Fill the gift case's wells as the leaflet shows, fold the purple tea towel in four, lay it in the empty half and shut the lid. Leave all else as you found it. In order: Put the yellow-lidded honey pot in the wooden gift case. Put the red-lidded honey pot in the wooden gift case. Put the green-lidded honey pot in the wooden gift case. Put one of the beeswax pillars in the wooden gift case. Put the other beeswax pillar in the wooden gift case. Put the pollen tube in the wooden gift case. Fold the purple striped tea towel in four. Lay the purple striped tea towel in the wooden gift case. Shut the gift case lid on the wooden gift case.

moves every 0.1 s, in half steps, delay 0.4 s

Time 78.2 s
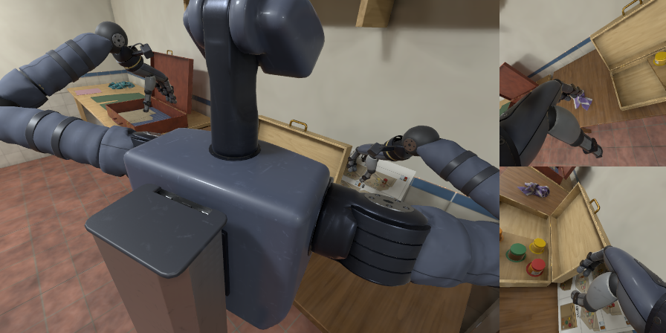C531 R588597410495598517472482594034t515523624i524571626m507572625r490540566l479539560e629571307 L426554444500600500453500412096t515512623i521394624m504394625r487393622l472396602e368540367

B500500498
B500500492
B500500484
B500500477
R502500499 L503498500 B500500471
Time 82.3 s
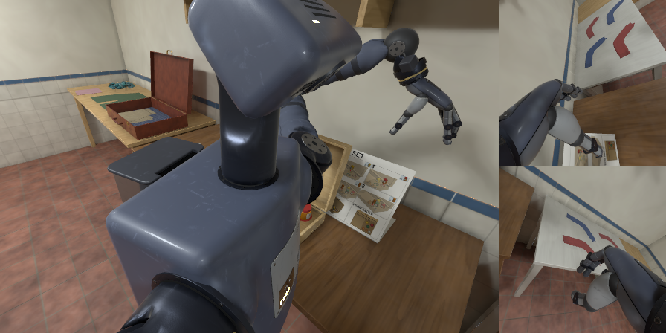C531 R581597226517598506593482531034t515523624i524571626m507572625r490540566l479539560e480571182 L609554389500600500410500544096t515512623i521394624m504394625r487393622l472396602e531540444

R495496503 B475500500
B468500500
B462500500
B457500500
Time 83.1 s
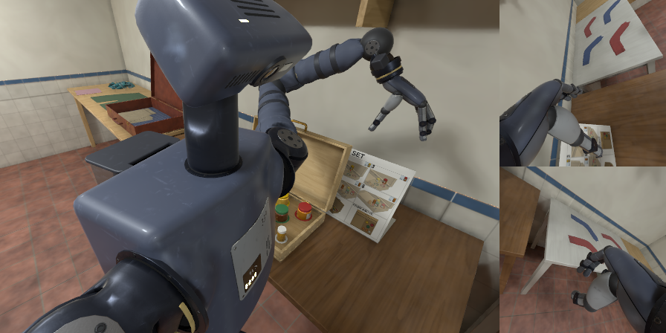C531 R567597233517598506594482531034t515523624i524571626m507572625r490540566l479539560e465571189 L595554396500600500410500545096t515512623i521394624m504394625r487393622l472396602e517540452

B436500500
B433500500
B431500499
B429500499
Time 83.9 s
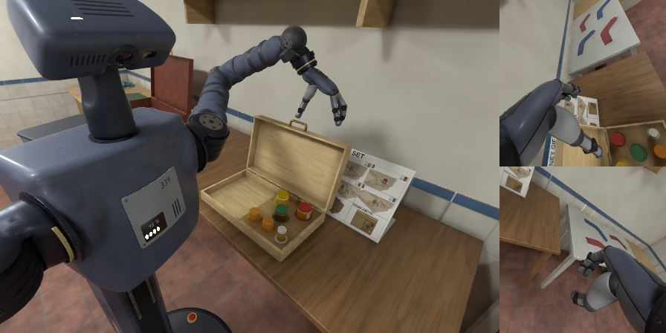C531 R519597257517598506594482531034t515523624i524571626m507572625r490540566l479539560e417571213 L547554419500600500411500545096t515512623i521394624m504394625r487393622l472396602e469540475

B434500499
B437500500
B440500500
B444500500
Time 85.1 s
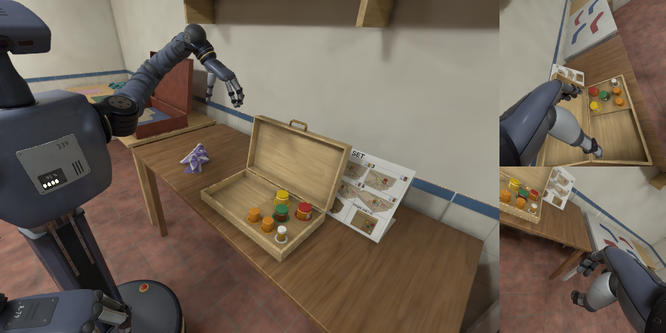C531 R445597293517598506594482530034t515523624i524571626m507572625r490540566l479539560e344571249 L474554456500600500411500545096t515512623i521394624m504394625r487393622l472396602e397540512

B497500501
B500500506
B500500514
B500500522
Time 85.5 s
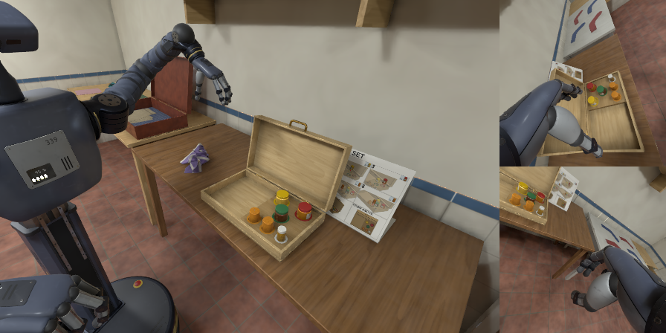C531 R436597298517598506594482530034t515523624i524571626m507572625r490540566l479539560e335571254 L465554460500600500411500545096t515512623i521394624m504394625r487393622l472396602e388540516

L498500504 B500500529
R499498503 L498500504 B500500536
B500500543
B500500549
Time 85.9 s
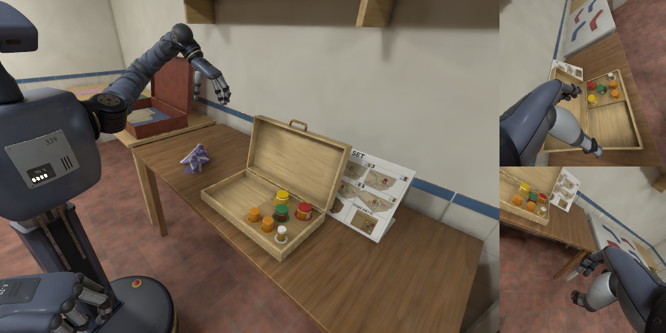C531 R438597299517598506593482532034t515523624i524571626m507572625r490540566l479539560e337571254 L464554462500600500410500543096t515512623i521394624m504394625r487393622l472396602e385540517

B500500555
R501500502 B500500560
L497500503 B500500565
B500500570
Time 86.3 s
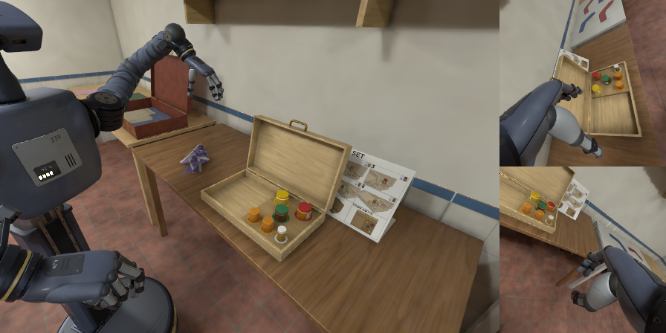C531 R447597310516598508589482542034t515523624i524571626m507572625r490540566l479539560e352571254 L455554475500600500406500533096t515512623i521394624m504394625r487393622l472396602e371540521

B500500573
B500500576
B500500579
B500500581
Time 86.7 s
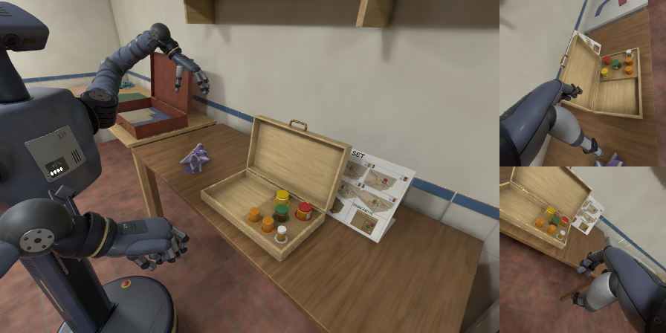C531 R461597331514598511580482558034t515523624i524571626m507572625r490540566l479539560e378571258 L438554494500600500401500516096t515512623i521394624m504394625r487393622l472396602e347540524

B500500581
B500500581
B500500581
B500500580
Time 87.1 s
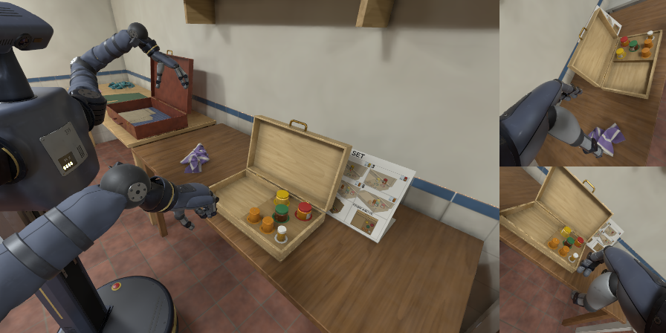C531 R473597360511598514564482575034t515523624i524571626m507572625r490540566l479539560e409571270 L412554514500600500400500492096t515512623i521394624m504394625r487393622l472396602e317540521

B500500577
B500500574
B500499571
B500499567
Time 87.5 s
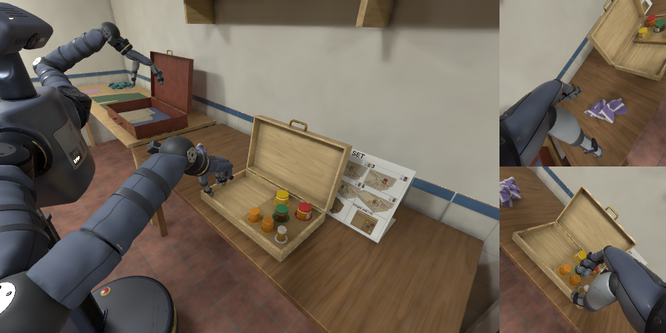C531 R477597393507598516543482588034t515523624i524571626m507572625r490540566l479539560e438571290 L380554527500600500406500467096t515512623i521394624m504394625r487393622l472396602e286540510

B500499562
B500499557
B500499551
L503500500 B500499544
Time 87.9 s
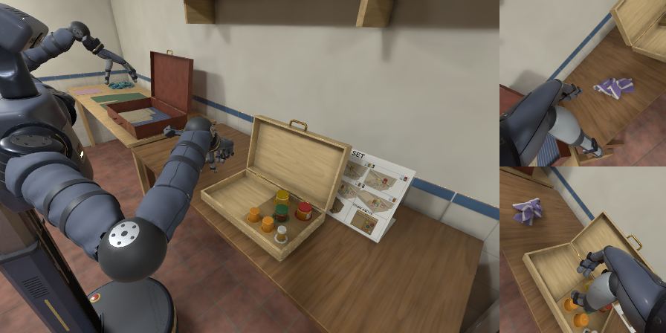C531 R474597424503598517522482596034t515523624i524571626m507572625r490540566l479539560e460571314 L349554532500600500416500446096t515512623i521394624m504394625r487393622l472396602e261540493

B500499538
R501500498 B500499531
B500499523
B501499516
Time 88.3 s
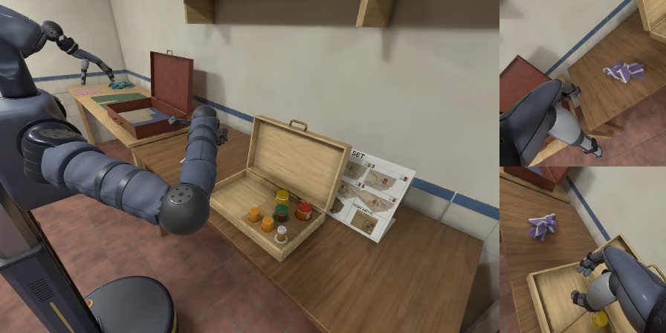C531 R467597446500598518504482598034t515523624i524571626m507572625r490540566l479539560e472571336 L324554530500600500427500432096t515512623i521394624m504394625r487393622l472396602e244540476

R501500496 L503498500 B501499508
hold
hold
R500500500
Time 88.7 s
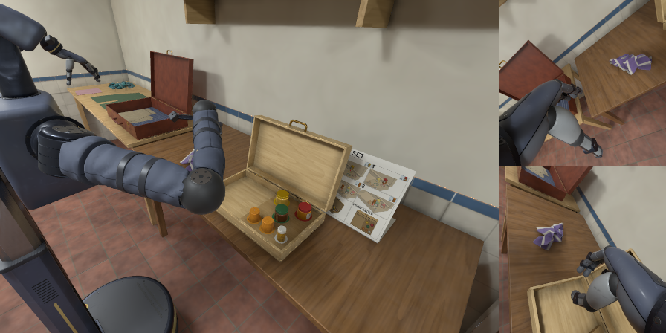C531 R461597457499598518495482598034t515523624i524571626m507572625r490540566l479539560e477571349 L312554528500600500433500426096t515512623i521394624m504394625r487393622l472396602e237540466

hold
hold
B500500500
L504506507
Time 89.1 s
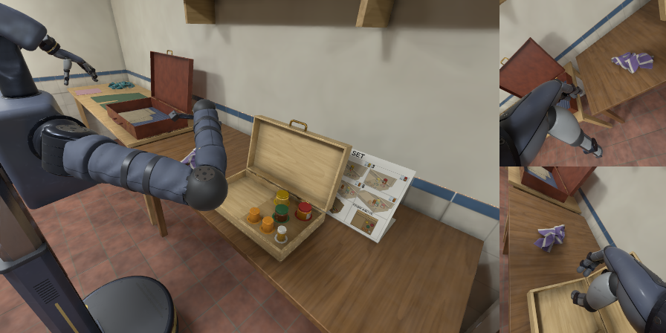C531 R460597459498598518493482598034t515523624i524571626m507572625r490540566l479539560e478571350 L309554527500600500435500424096t515512623i521394624m504394625r487393622l472396602e236540465

L514520520501502499500
L530540538501504496500e508518538
L548562554501506496500e514526558
L565582565503510497500e521530570
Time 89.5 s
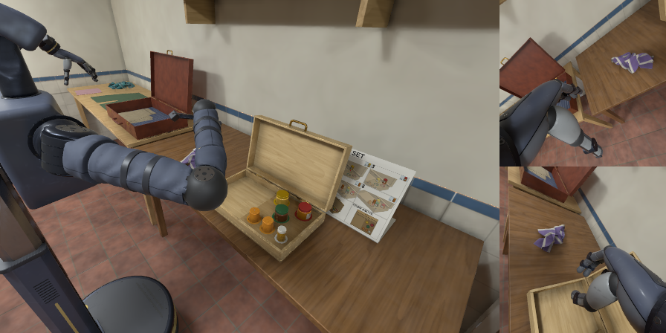C531 R460597459498598518493482598034t515523624i524571626m507572625r490540566l479539560e478571350 L309554527500600500435500424096t515512623i521394624m504394625r487393622l472396602e236540465

L583602564506514497500e530534579
L600616552507518496500e538544584
L614626535507524493500e542554583
L622632512507528493500e551556580
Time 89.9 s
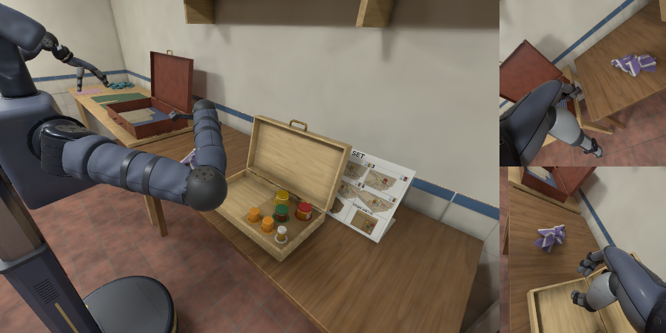C531 R460597459498598518493482598034t515523624i524571626m507572625r490540566l479539560e478571350 L318565537502600501432502427096t515512623i521394624m504394625r487393622l472396602e238543473

L624628490508530494500
L618618470507532493500
L604602456507530490500
L584582451506526491500e543540536
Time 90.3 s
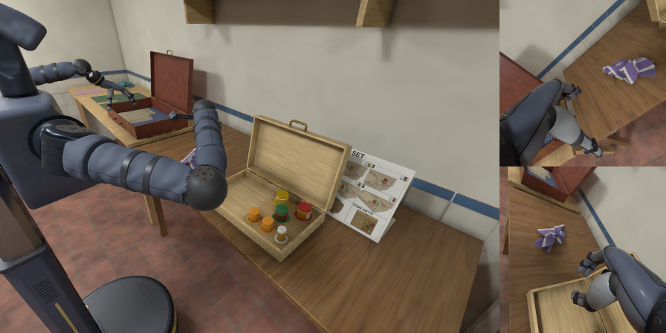C531 R460597459498598518493482598034t515523624i524571626m507572625r490540566l479539560e478571350 L341591547506600504421507439096t515512623i521394624m504394625r487393622l472396602e246553492

L563560452503522491500e536526526
L539534468503516494500
L518516484
hold
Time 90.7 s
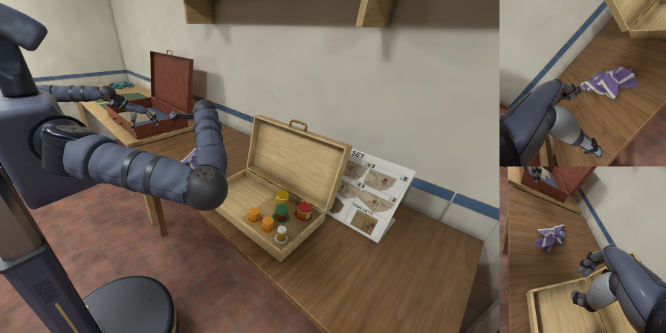C531 R460597459498598518493482598034t515523624i524571626m507572625r490540566l479539560e478571350 L365616540513599506410514459096t515512623i521394624m504394625r487393622l472396602e259566506

hold
hold
Rt500498500i500503500
Rt500490502i500512502m499506501r500499505l500500502
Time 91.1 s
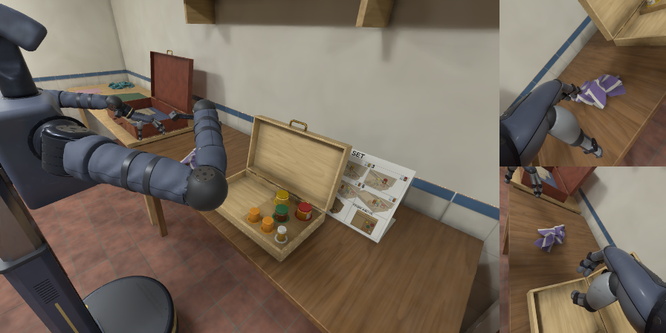C531 R460597459498598518493482598034t515523624i524571626m507572625r490540566l479539560e478571351 L373623535516599506407517468096t515512623i521394624m504394625r487393622l472396602e264570510

Rt500478502i499523501m499518502r499503528l501496514
Rt500475501i497525500m498528501r496529551l498512539
Rt500476497i497522497r497556549l493545546
Rt500485497m498517498r497555527l491566526
Rr501535505l493548505
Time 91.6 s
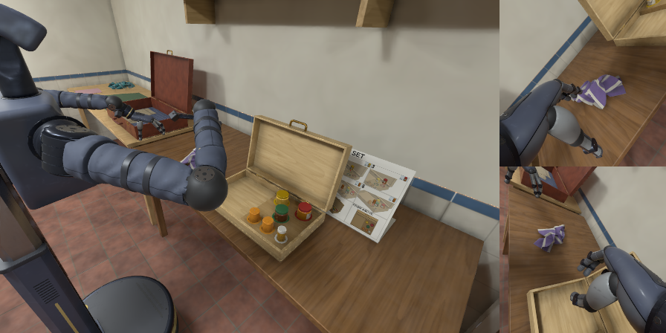C531 R460597459498598518493482598046t515517625i524579627m506575626r491539569l479538561e478571351 L373623535516599506407517467096t515512623i521394624m504394625r487393622l472396602e264570510

Rr501517497l499524493
Rr501510498l501509495
Lt500499500i500501500m500501500r500501500
L511502505497500503500t500491501i500509501m500509500r500509500l500507504
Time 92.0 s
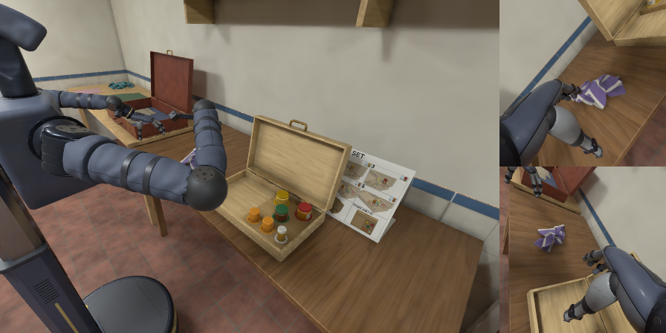C531 R460597459498598518493482598096t515489623i521605624m504603626r487593624l472590609e478571351 L373623535516599506407517467096t515512623i521394624m504394625r487393622l472396602e264570510

Rl500500501 L533506515494498509500t500489501i500513501m500512500r500512500l500509505
L558510526493496516500t500485501i500514501m500512500r500512500l501509504
Rl500500501 L581514537490494524500t500487500i500512500m500512500r500512500l501510504
L595514542489492528500t500487500i500511500m500512500r500512500l500508502
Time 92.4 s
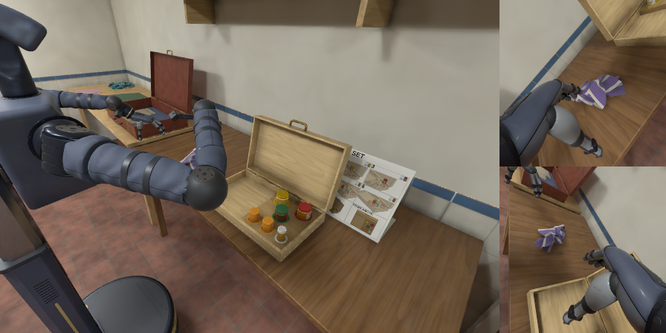C531 R460597459498598518493482598096t515488623i521606624m504606625r488606622l472604602e478571351 L373623535516599506407517467096t515511623i521396625m504394625r487394622l472396602e264570510

L600516544488492530500t500487500i500511500m500512500r500512500l500513502e652516541
L600516544488492530500t500489500i500511500m500512500r500512500l500513500e655502527
L600516544491492530500t500496500i500502500m500501500r500506500l500506500
L590518540491492527500i500503500m500502500
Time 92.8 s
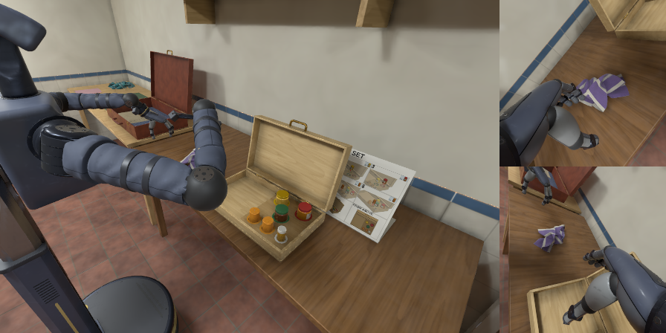C531 R460597459498598518493482598096t515488623i521606624m504606625r488607622l472603603e478571351 L387626541502600499407501463067t515494624i521413626m504411625r488411622l473408608e281577519

L574520533492492523500t500501500i500502500m500501500r500502500l500501500
L563520530495494520500t501487498i500509499m500506499
L548530522495496517500t500499500i500501500m500501500r500502500
L530552512496496513500t500489498i500506499m500504499l500501500
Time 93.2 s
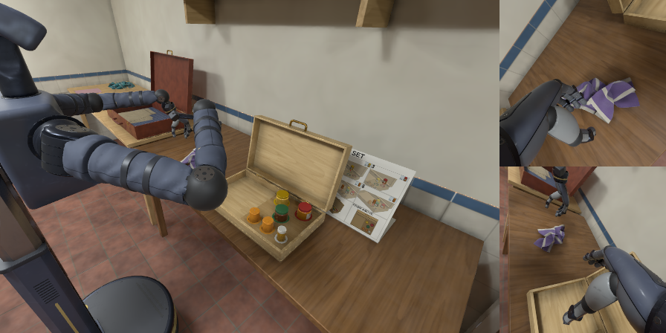C531 R460597459498598518493482598096t515488623i521606624m504606625r488607622l472604602e478571351 L408629551479597488412476459046t515483624i521423626m504421625r488423622l472421609e316579525

L509562506499498510500t499504500i500497500m500501500
L494550500t499503500
L490530499
L492514500501498499500t500502501
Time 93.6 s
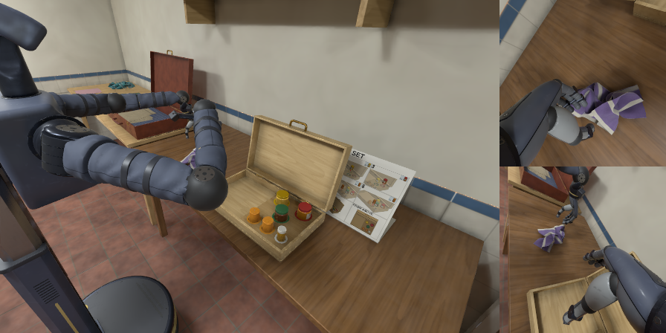C531 R460597459498598518493482598096t515488623i521606624m504606625r488607622l472604602e478571351 L420635555466592480418460458037t516478624i521428625m504424625r488425622l472423609e345577519

hold
hold
hold
L501514504t500498500r500503500l500503500
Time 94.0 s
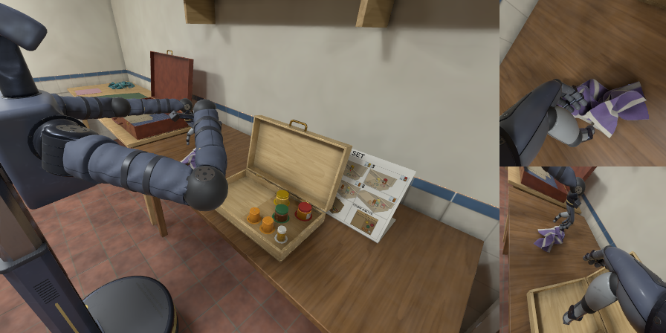C531 R460597459498598518493482598096t515488623i521606624m504606625r488607622l472604602e478571351 L419645555463591479420458457040t515480624i521426625m504425625r488425622l472423609e351581515

L502528510t501492499i500503500m500501500
L502538510501502501500t500498500m500503500r500503500
L502540507t500494499i500503500m500502500
L497536503t501487497i500507499m500504499
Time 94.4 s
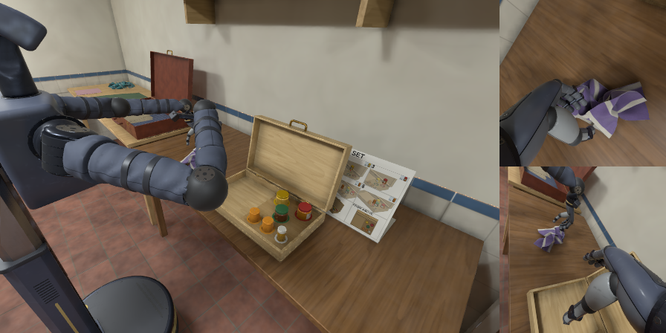C531 R460597459498598518493482598096t515488623i521606624m504606625r488607622l472604602e478571351 L420645556463591480420458457040t515480624i521426625m504425625r488425622l472423609e350581516

L490532499t500502500i500500501m500501500
L487528496i500499500
L490522496m500499501
L494512497i500499500
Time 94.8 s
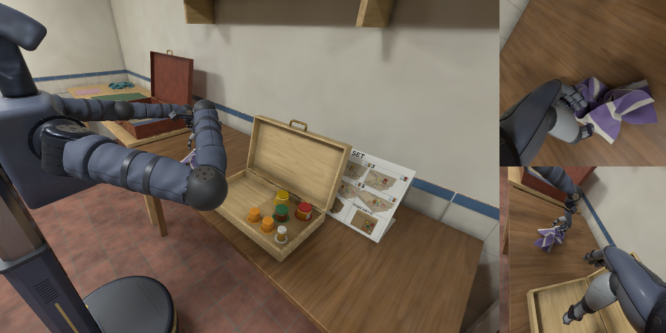C531 R460597459498598518493482598096t515488623i521606624m504606625r488607622l472604602e478571350 L420653557462590480420457457031t515474624i521429625m504428625r488428622l472426609e356583512

hold
hold
Lt500497500i500504500m500504500r500504500l500504500
Lt500496500i500505500m500505500r500505500l500505500
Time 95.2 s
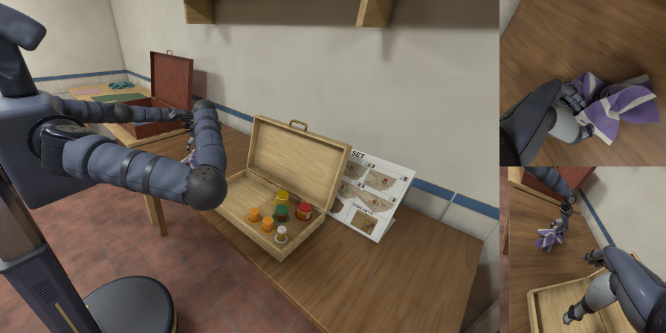C531 R460597459498598518493482598096t515488623i521606624m504606625r488607622l472604602e478571350 L418659557462591480420458457033t515477624i521429625m504428625r488428622l472426609e354586512

Lt500496500i500506500m500505500r500505500l500505500
Lt500496500i500505500m500505500r500505500l500505500
Li500506500m500505500r500505500l500505500
Lt500497500i500506500m500505500r500505500l500505500
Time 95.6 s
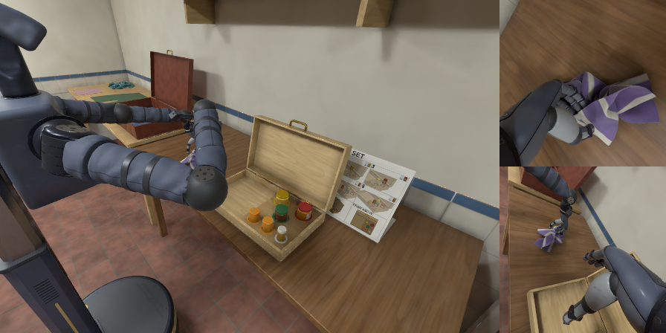C531 R460597459498598518493482598096t515488623i521606624m504606625r488607622l472604602e478571350 L418659557462591480420458457031t515476624i521431626m504430625r488430622l472428609e353587512

Lt500497500i500506500m500505500r500505500l500505500
Lt500496500i500506500m500505500r500505500l500505500
Lt500496500i500506500m500505500r500505500l500505500
Lt500496500i500506500m500505500r500505500l500505500
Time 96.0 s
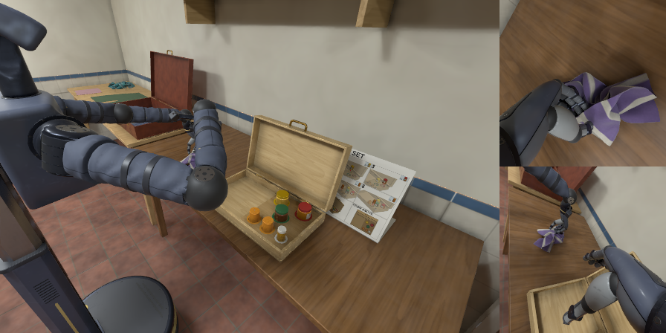C531 R460597459498598518493482598096t515488623i521606624m504606625r488607622l472604602e478571350 L418659557462591480420458457020t515472624i521438626m504437625r488437622l472434609e353587512

Lt500496500i500507499m500505500r500505500l501505500
Lt500496500i500507499m500505500r500505500l501506500
Lt500496500i500506499m500505500r500506500l500506500
Lt500495500m500506500r500506500l500505500
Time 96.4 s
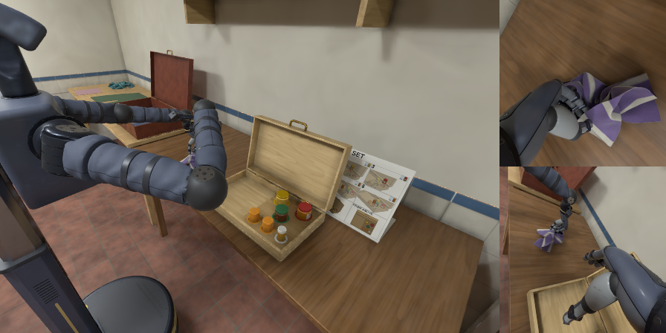C531 R460597459498598518493482598096t515488623i521606624m504606625r488607622l472604602e478571350 L418659557462591480420458457009t515468624i521445626m504443625r488443622l472441609e353587512

Lt500494500m500506500l500504500
Lt500491497i499505498m500503498
Lt502478492i498511495m501507496
Lt503466485i498517492m501510494
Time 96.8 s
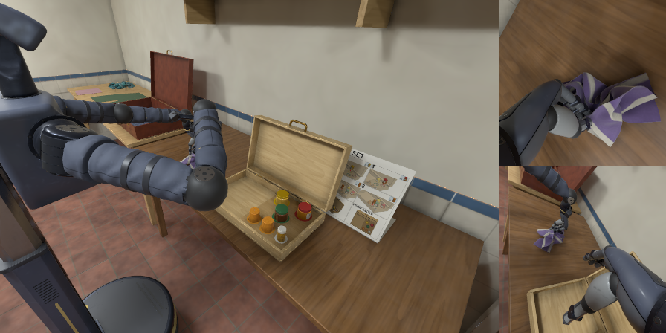C531 R460597459498598518493482598096t515488623i521606624m504606625r488607622l472604602e478571350 L418659557462591480420458457001t515466625i521451625m504449626r487449622l472448609e353587512

Lt504462483i498519491m501511494
hold
L500498500499500499500
L497488500496498493500
L494476500493498490500
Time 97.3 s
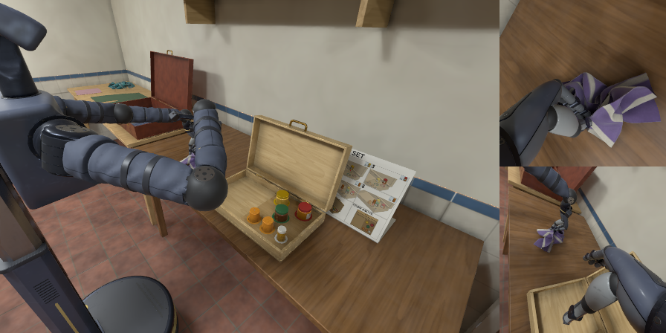C531 R460597459498598518493482598096t515488623i521606624m504606625r488607622l472604602e478571350 L418659557462591480420458457000t515465625i520451625m504451626r488453622l472451609e353587512

L492468500490498485500e458492526
L493464499488498483500
L493462499487498482500
L494462497488498480500
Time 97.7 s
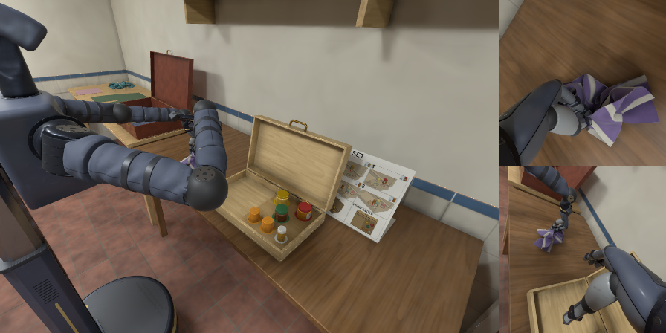C531 R460597459498598518493482598096t515488623i521606624m504606625r488607622l472604602e478571350 L418657556466591478419459457000t515464625i521451625m506450626r488453622l472451609e351587513

L491464497488498480500
L493464499488500483500
L494470500490500487500
L496480499493498490500
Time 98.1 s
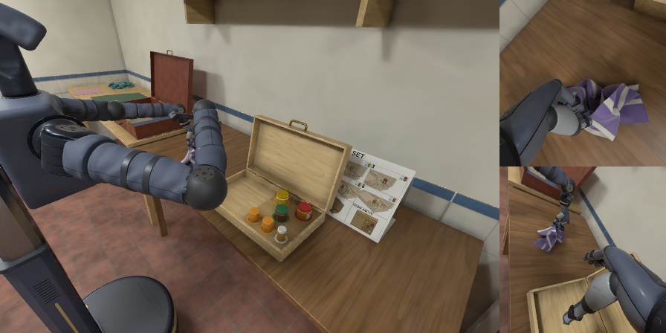C531 R460597459498598518493482598096t515488623i521606624m504606625r488607622l472604602e478571350 L417650556476593471415466459000t515464625i521451625m506450626r488452622l472451609e342586518

L497490497494498494500
hold
hold
hold
